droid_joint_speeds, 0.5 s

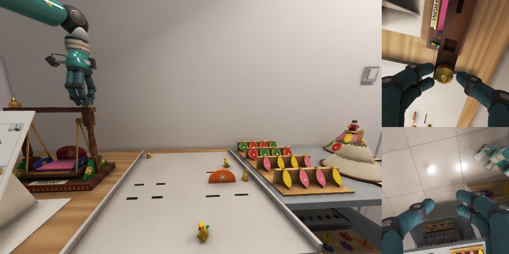R joints 4 146 -3 104 -35 71 56, 362 -407 328, 1 1 -100, -65 76 0, 29, tips 0 -24 145, 12 23 146, -12 23 147. L joints 78 132 -76 97 -65 88 43, 226 628 289, 0 0 -100, 51 86 0, 30, tips 0 24 145, 12 -23 146, -12 -23 147. Torso joints 478. Base. Head 46 11. Camera 173 67 286, 68 70 -20, 72 -70 0

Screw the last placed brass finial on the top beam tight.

[-0.01, 0.00, 0.00, 0.00, 0.00, 0.00, 0.00, 0.76, 0.000, 0.000, 0.000, 0.000, 0.000, 0.000, 0.000, 0.000, 0.000, -0.22, 0.03, 0.10, 0.01, 0.08, -0.09, 2.18, 0.82, 0.000, -0.007, 0.000, 0.000, 0.007, 0.000, 0.000, 0.010, 0.000, 0.001, 0.000, 0.000, 0.000, 0.00, 0.00]
